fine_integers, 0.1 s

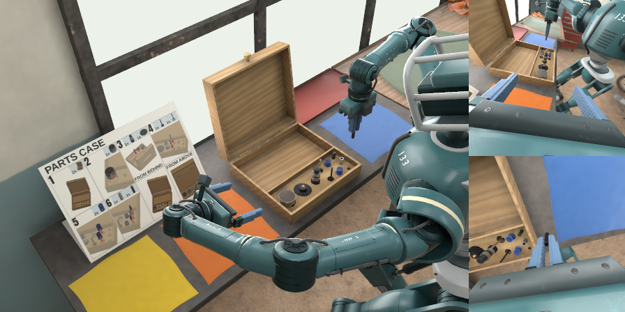R 296 -213 918, -1 0 -100, -47 -88 0, 9. L 469 245 981, -38 -85 -37, -91 41 0, 110. Base. Camera 99 956 1907, 34 -63 -69, -90 -43 -5
29586,-21341,91838,30459,-7562,-69,888,46935,24524,98072,11048,-17041,7482,11000,0,0,0

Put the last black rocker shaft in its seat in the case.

28783,-16996,91938,30616,-6896,-68,0,46939,24531,98108,11045,-17040,7489,11000,-12,-5,0
